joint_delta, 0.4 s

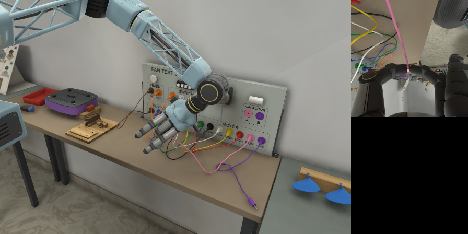R joints 4 75 -57 100 -101 -97 -80, 567 -278 128, 8 66 -75, -96 24 11, 4, tips 0 -18 159, 30 106 171, 0 10 161, -30 94 177. Torso joints 645. Camera -171 -590 601, 84 29 -45, 34 -94 2

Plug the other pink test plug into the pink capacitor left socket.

R544467494538572513577496t500517489i500501499m500475482r500501500
